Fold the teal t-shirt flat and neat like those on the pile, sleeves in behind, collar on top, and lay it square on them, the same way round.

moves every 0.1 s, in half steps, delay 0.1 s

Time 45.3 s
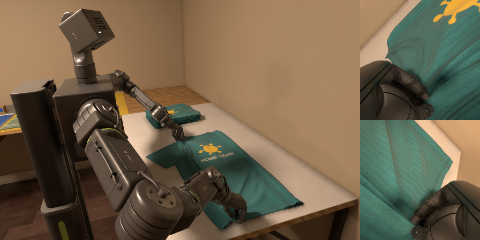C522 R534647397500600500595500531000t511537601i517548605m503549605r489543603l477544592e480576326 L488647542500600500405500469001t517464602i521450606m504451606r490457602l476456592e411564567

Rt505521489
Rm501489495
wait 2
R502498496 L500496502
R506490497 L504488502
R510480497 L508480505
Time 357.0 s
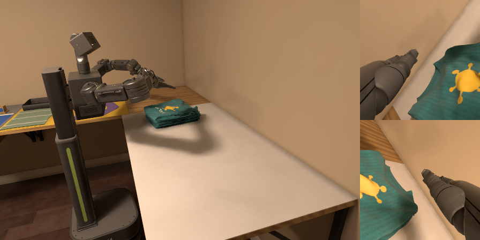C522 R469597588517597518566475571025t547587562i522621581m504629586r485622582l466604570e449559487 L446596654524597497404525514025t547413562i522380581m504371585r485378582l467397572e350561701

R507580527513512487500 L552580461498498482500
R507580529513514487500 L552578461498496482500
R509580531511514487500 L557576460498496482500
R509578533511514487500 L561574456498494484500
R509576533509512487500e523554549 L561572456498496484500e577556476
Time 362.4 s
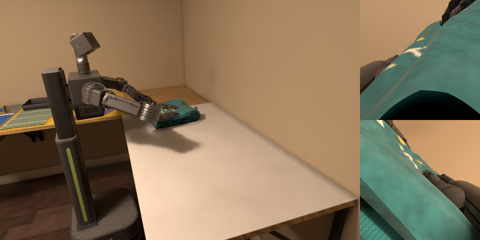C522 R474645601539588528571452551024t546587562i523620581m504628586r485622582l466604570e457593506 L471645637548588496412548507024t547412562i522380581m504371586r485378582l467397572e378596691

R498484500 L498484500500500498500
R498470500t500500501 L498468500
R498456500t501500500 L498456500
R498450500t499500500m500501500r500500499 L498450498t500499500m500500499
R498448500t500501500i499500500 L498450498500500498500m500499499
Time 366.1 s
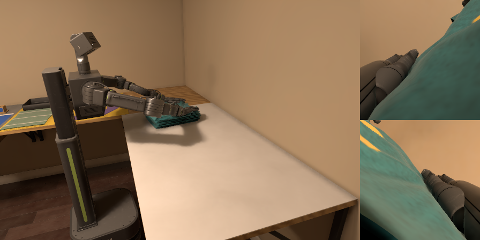C522 R508643618534588534562452562023t547587563i522620581m504627589r485622581l466604570e460590520 L485643671549587501413549497025t547413563i522380581m504371586r485378582l467397572e376592694

R498510500 L498506498
R498510500 L498506498
R498510498 L500506500
R498508498 L500506500
R500506498 L500508500
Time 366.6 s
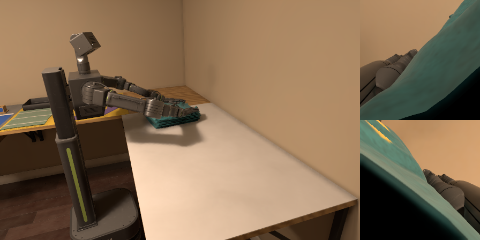C522 R508645618534588534562452562023t546587562i522620581m504627589r485622581l466604570e460591520 L485645671549587501413549497024t546413563i522380581m504371586r485378582l467397572e376593693

L498506498
R500504500m500503496
R498506500m500504495
Rm500504494 L500504498
Rm500504494
Rm500502497 L500504500
Rm500501498 Lt501501500
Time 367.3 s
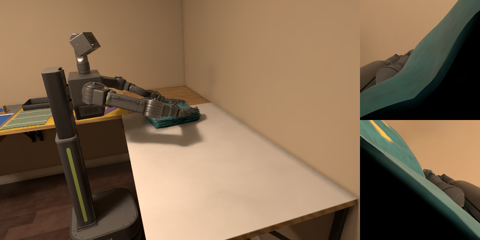C522 R508646618534588534562452562024t546588562i522620581m504629586r485622581l466604570e460592520 L485646671549587501413549497024t546412562i522380581m504371586r485378582l467397572e376594693

R500506500 L498504500
Rm500501498
L498506498
Rt501499500m500502497 L500504498
Rm500503496 L500504498
Rm500503495 Lt502501501
R498506500t501499501m500503495
Rm500503494
Rm500503495 Lt502501501
Rt502500500m500502496
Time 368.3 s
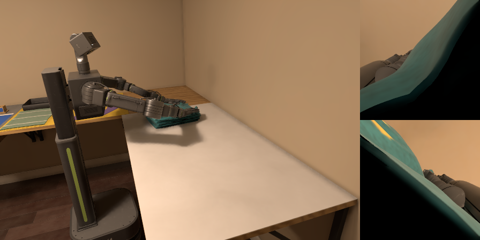C522 R508646618533588534562452562025t546587563i522620581m504629586r485622581l466604570e460592521 L485646671549587501413549497024t546413562i522380581m504371586r485378582l467397572e376595693

Rm500501498
hold
Rm500501498
R500502500m500501498 L500502500
R500488500t500500501m500502497 L500488500t500501501
R500472500m500503496 L500472500502500500500
R498456500t499500501m500503496 L500454498
R498444498500500496500t501499500m500502497 L500442498502500500500
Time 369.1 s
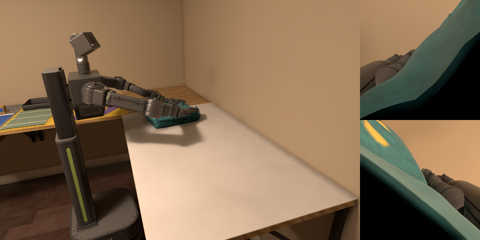C522 R508645618533588534562452562024t548587562i522620581m504627588r485622581l466604570e460591520 L485645671549587501413549497025t547413563i522380581m504371586r485378582l467397572e376594693

R496436498t499500500 L498434498t500499500
R496432498500498498500 L496432498502502502500
R494428495498496502500t499501500e509438495 L492428497501504506500
R489428491493494505500 L486428499501506510500
R484424482491494509500m500502497 L476424499501506512500
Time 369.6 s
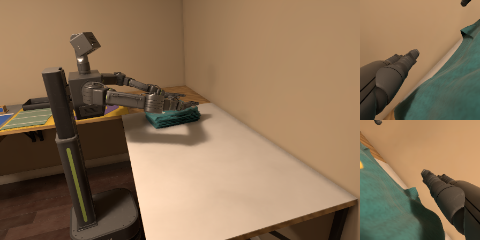C522 R508633618534587534561452563024t547587563i522620581m504627588r485622581l466604570e462583518 L485632671548588502412548498025t547413563i522380581m504371586r485378582l467397572e376584695

R475422473489492511500 L464424500501506514500
R466420464489492511500 L450420501500508516500e473404509
R458420455487492511500 L440420500500508516500e463402508
R451420451487492511500 L430420499500510516500e451406507
R446420444487492511500 L424420500500508518500e443422506
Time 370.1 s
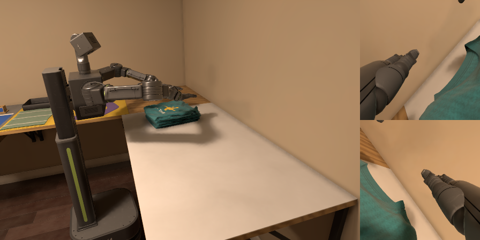C522 R503617613527592529560460569023t547587563i522620581m504626589r485622581l466604570e461566513 L478617671539592500408539503025t547413563i522380581m504371586r485378582l467397572e371567698

R442420442487490511500 L418420497502510518500e435434505
R440420441487490513500e461414450 L418420497502508518500e433446503
R442420444487490513500e457420453 L418420495502510518500
R443420446487492513500e456430455 L422420494500508518500
R445422450487492511500e458444457 L424422492500508518500
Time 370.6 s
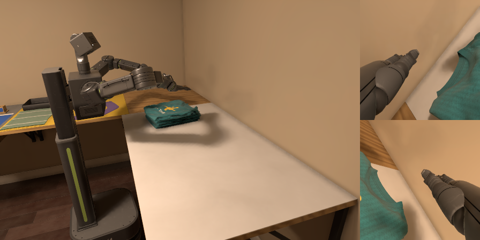C522 R492601601519596522558471576023t547587563i522620581m504626589r485622581l466604570e454549502 L462601671529596499405529509025t547413563i522380581m504371586r485378582l467397572e357554699

R445424452487494511500e460454460 L428422492500508518500
R447426454487494509500 L430424493502508516500
R447428454487494509500 L430426493502506516500
R446430456487494509500 L433430491503506514500
R448432456487494509500 L435432491503504514500
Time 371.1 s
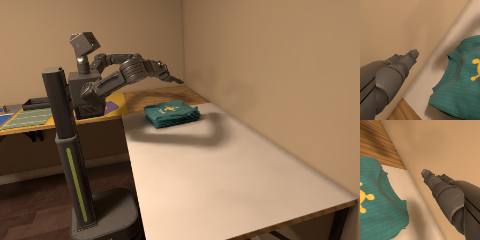C522 R481587591512598515556481580023t547587563i522620581m504626589r485622581l466604570e446540493 L447586670518598498403518514025t547413563i522380581m504371586r485378582l467397572e346551699

R450438459487496509500 L437436491503504514500
R452440461487496509500 L439440492503504514500
R454446463489496509500 L441444492503504514500
R455448465489496507500e476486481 L445448492503504512500
R457452465491496505500e476486483 L448452493503504510500
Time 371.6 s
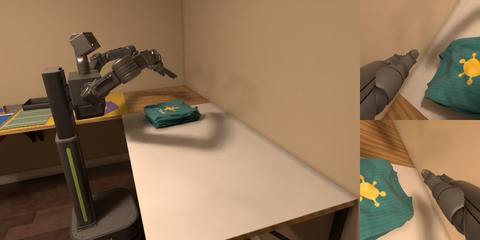C522 R471574583506600507555491583023t547587563i522620581m504626589r485622581l466604570e440537487 L434574668508600499402508517025t547413563i522380581m504371586r485378582l467397572e340550699

R461456468491496505500 L453456491501504510500
R465462472493496505500 L457460491501502510500
R470468477493496505500 L462466494501502508500
R480478484496498504500 L474478495
hold
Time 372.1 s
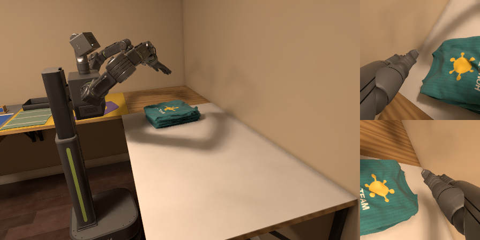C522 R464566577502600501553498585023t547587563i522620581m504626589r485622581l466604570e436535483 L425565667502600500402501519025t547413563i522380581m504371586r485378582l467397572e337549698

hold
hold
hold
hold
hold
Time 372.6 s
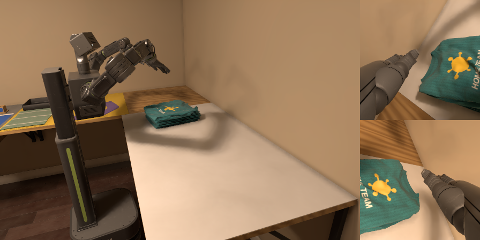C522 R462564576501600500552499585023t547587563i522620581m504626589r485622581l466604570e436535483 L423564667500600501402500520025t547413563i522380581m504371586r485378582l467397572e337549698

hold
hold
hold
hold
hold
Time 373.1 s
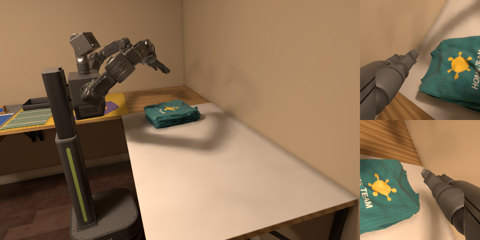C522 R462564576501600500552499585023t547587563i522620581m504626589r485622581l466604570e436535483 L423564667500600501402500520025t547413563i522380581m504371586r485378582l467397572e337549698

done
